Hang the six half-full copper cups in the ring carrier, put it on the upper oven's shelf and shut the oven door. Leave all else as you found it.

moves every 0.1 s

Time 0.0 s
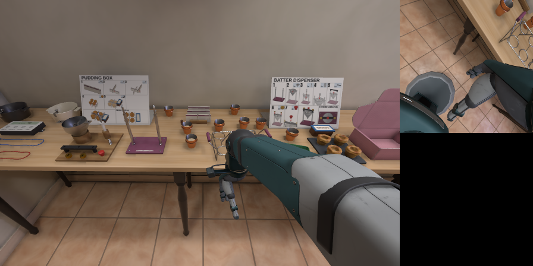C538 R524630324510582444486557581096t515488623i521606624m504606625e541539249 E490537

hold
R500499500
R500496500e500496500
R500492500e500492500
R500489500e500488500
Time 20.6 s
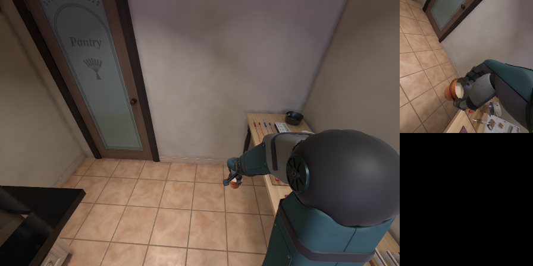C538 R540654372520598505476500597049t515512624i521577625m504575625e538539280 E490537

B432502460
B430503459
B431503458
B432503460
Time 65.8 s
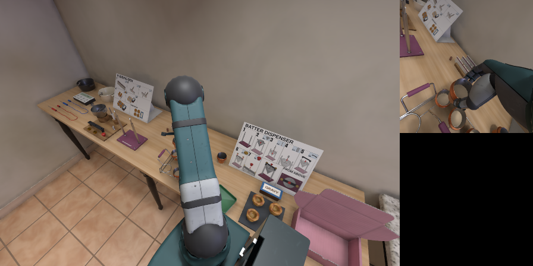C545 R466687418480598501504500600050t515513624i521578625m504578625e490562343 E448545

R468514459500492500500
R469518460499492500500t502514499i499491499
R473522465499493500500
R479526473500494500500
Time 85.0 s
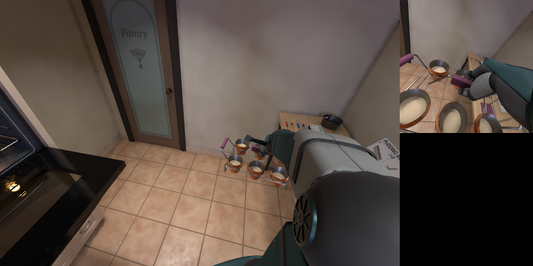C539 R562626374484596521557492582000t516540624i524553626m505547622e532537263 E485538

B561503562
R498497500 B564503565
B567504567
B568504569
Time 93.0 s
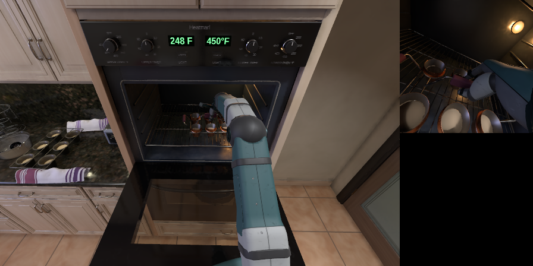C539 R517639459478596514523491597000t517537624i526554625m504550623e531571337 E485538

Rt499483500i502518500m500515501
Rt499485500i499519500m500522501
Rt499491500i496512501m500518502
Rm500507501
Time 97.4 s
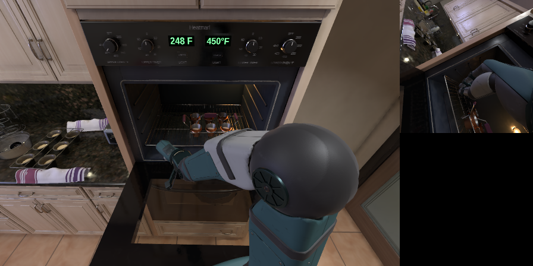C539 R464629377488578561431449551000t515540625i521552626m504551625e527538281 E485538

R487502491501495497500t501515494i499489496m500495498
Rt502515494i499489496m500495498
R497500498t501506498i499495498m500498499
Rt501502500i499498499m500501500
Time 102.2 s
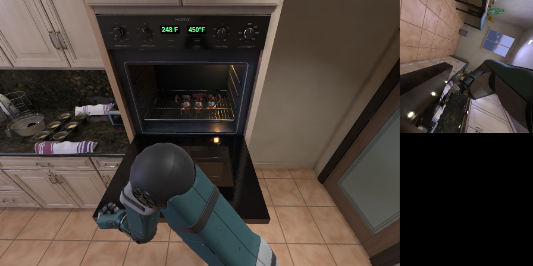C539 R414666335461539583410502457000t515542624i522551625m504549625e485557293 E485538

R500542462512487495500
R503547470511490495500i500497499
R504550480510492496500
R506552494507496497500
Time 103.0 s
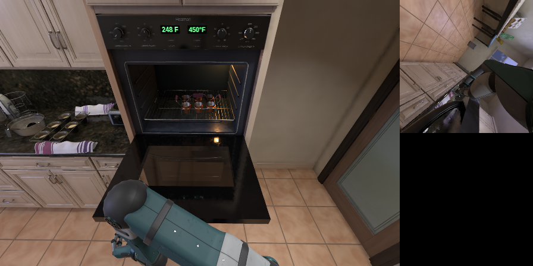C539 R417702330455526586416519450000t515542624i522551625m504549625e462591301 E485538

R501500530500506500500
R500498522500504499500
R500498513500503499500
R501499506
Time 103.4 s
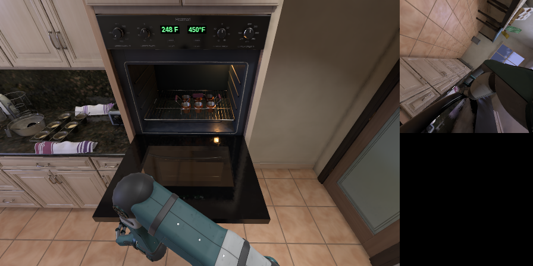C539 R417702340461526588413520455000t515542624i522551625m504549625e464590306 E485538

hold
hold
hold
R501492500
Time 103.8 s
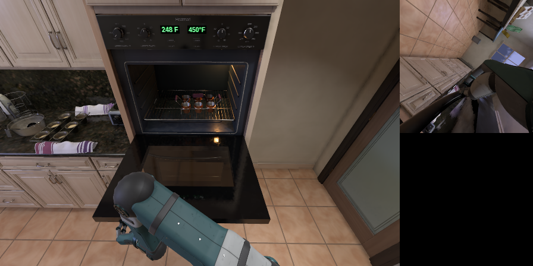C539 R417702340461526588413520456000t515542624i522551625m504549625e465590306 E485538

R502484501
R503478501500501501500
R504475501
R504471502t498501499
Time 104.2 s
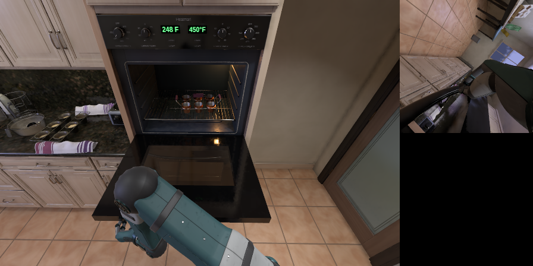C539 R419694341462525589412519456000t517544624i522553626m504549625e469583305 E485538

R504469501500501501500t498504498i499493498m500499499
R504468501t500512495i498488495m500496498
R503466501t500517492i498484493m500495497
R504460503501501501500t501516493
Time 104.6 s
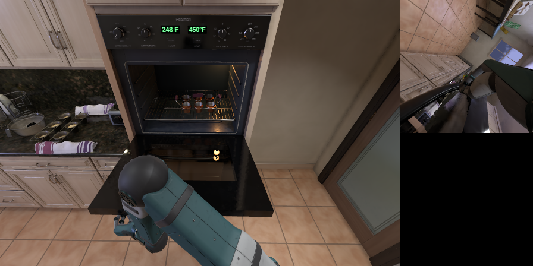C539 R421681342463525589411519458000t516545623i522552626m504549624e475571302 E485538

R507454506501502502500
R509447508i496487494m501494497
R509446510501503502500
R510446513501503502500i496489495
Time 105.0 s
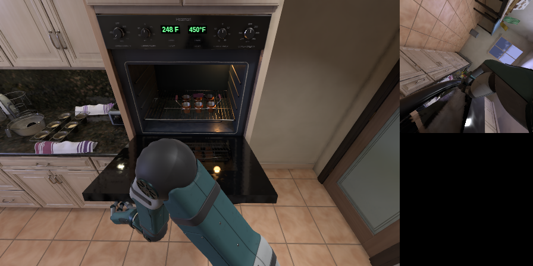C539 R423661345465523591410517461000t514548622i523549625m504552626e490555296 E485538

R510447516501504502500
R510448519501505502500
R510449521502505502500i497488495
R510450524502505502500
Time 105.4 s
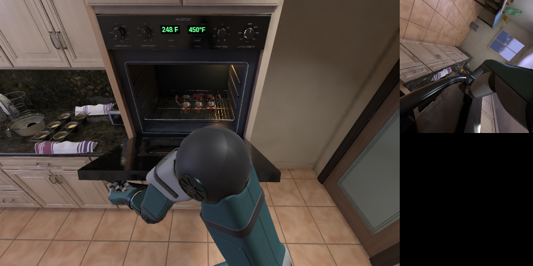C539 R427639352470521593407516466000t513548622i522550625m504552626e507544288 E485538

R510451526502506503500t503505498i498492497m500494497
R510452528501506503500t502497501i500497499m500497499
R510453530501506502500t502496500i501498499m500498499
R510455532502506502500
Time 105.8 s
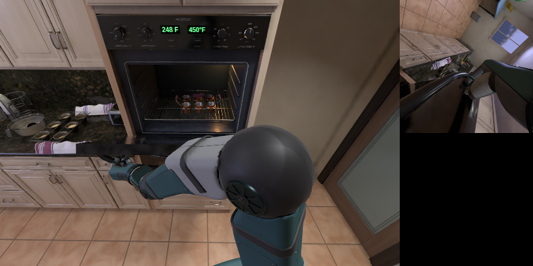C539 R431618363477519595404514474000t513545622i522551626m504552626e520539282 E485538

R510457534502506502500t501498500i500498500
R510459536502507502500i500499500
R510460538502507502500
R510461540501507501500m500497499
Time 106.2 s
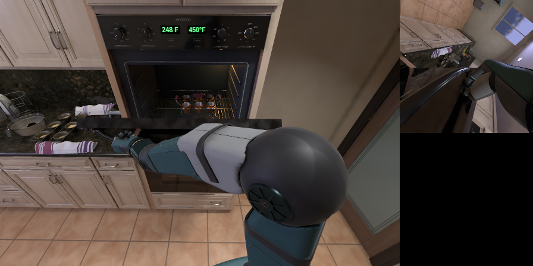C539 R435600378486517598402512484000t513544622i522550626m504552626e524538280 E485538

R510463541501507501500
R510465543502507502500
R510467544502507502500
R510469546502507501500
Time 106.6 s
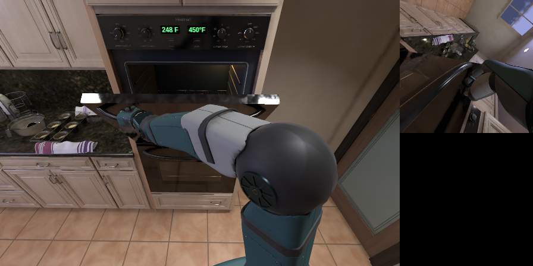C539 R439585395495515599401511494000t513544622i522550626m504551625e523539283 E485538

R510472547502506501500
R510474548502506501500
R509476548501506502500
R509478549501506502500
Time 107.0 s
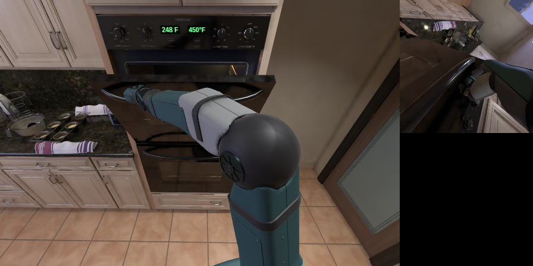C539 R443573415504512599400509503000t513543622i522550626m504550625e519542292 E485538

R510480550502506501500
R510482549502505501500
R508485546502505501500
R507489540502504501500
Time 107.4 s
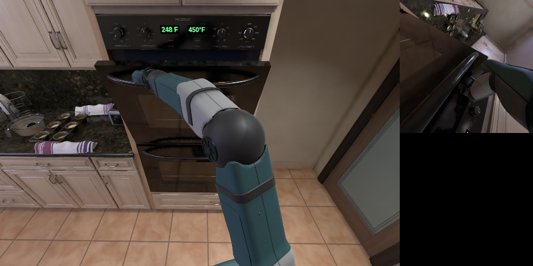C539 R447564436512510599401507511000t513543622i522550626m503550625e514548305 E485538

R506492534501503501500
R504494528501503500500
R504495524501502500500
R503499517
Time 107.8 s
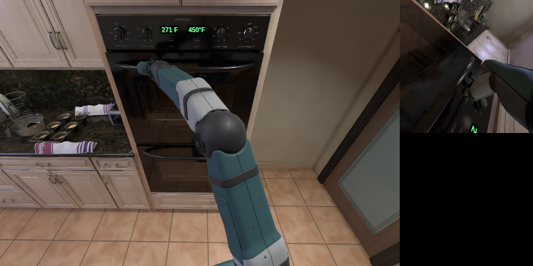C539 R449561449516510598401507516000t513543622i522550625m503550625e510555316 E485538

R501499511501501500500
R501499505
hold
hold
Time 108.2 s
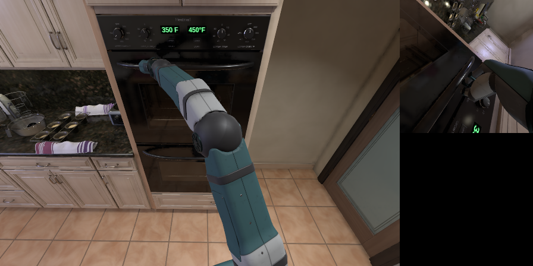C539 R450560452517509598402507517000t513543622i522549625m503550625e510557318 E485538

Rt501500500
R500502500t501499500i500501500
R503502493t500486503i502513503m499512503
R508502483t500464504i502538504m498537504
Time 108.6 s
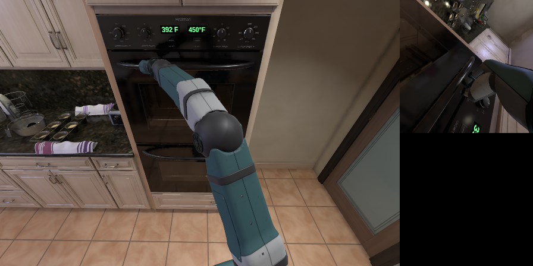C539 R451561451517509598402507517000t513539623i522552626m503553626e510556316 E485538

R514500468t501453501i502547501m501550501
R519499457t501459497i499538497m502536498
R523499452500500500500t501476496i497523495m502519496
R524500451m501509497
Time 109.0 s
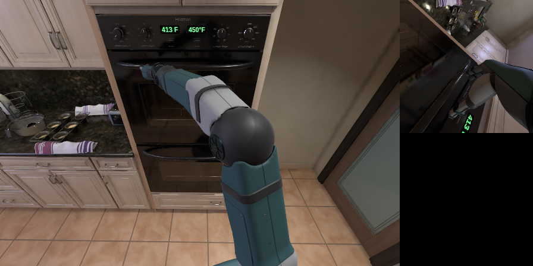C539 R458561434517508598402506516096t514490624i523602625m504601627e518544300 E485538

R524500451499500500500t501497499
R523500452i500501500m500503499
R521500458499500500500t501501500i500499500
R517500467
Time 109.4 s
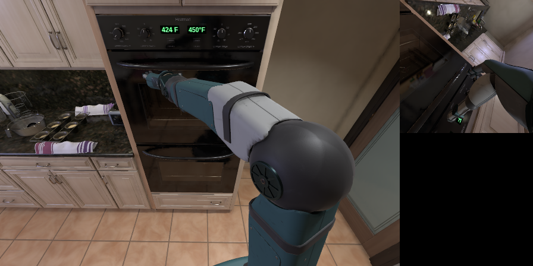C539 R467561413516508598401506515096t515487623i522605624m504606625e528538281 E485538

R512500479
R507500489
R503500496
R501500499500500500500
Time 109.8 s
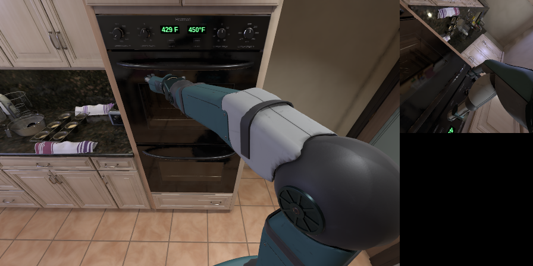C539 R471561407516509598401506515096t515488623i521601626m504606625e532537274 E485538

hold
hold
hold
hold
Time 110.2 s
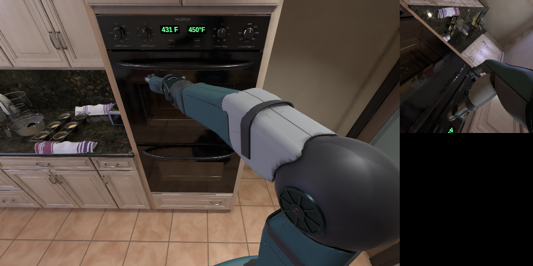C539 R471561407516508598401506515096t515488623i521601626m504606625e532537274 E485538

hold
hold
hold
hold
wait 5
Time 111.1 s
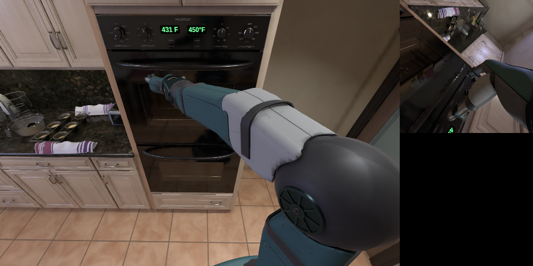C539 R471561407516509598401506515096t515488623i521601626m504606625e532537274 E485538

hold
hold
hold
hold
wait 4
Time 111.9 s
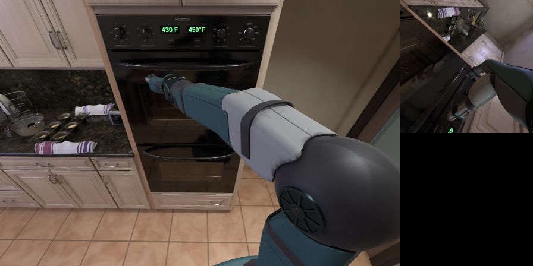C539 R471561407516509598401506515096t515488623i521601626m504606625e532537274 E485538

hold
hold
hold
hold
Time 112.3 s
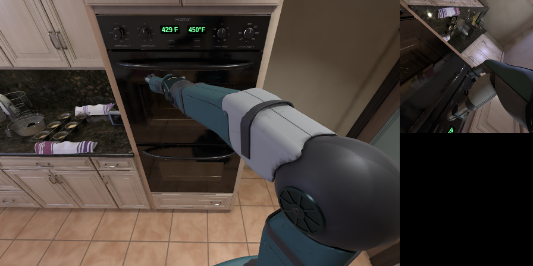C539 R471561407516509598401506515096t515488623i521601626m504606625e532537274 E485538

hold
hold
hold
hold
hold
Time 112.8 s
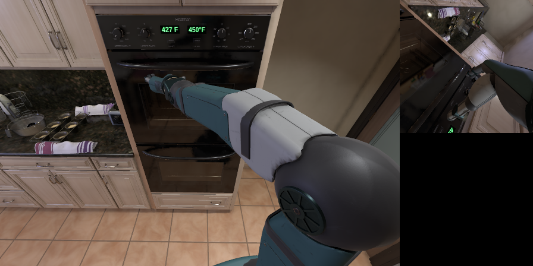C539 R471561407516509598401506515096t515488623i521601626m504606625e532537274 E485538

hold
hold
hold
hold
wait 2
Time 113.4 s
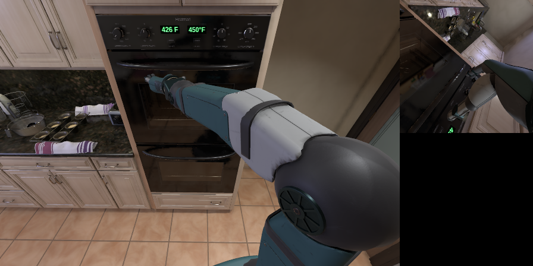C539 R471561407516509598401506515096t515488623i521601626m504606625e532537274 E485538

hold
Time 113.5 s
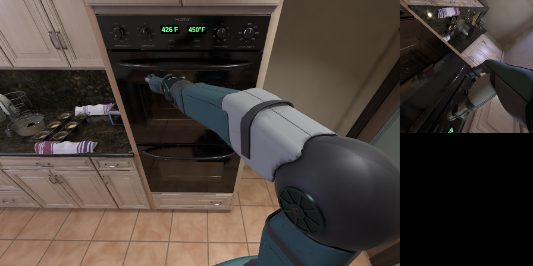C539 R471561407516509598401506515096t515488623i521601626m504606625e532537274 E485538

hold
hold
hold
hold
hold
hold
hold
hold
hold
hold
hold
hold
hold
hold
hold
hold
hold
hold
hold
hold
hold
hold
hold
hold
Ri500504499
done
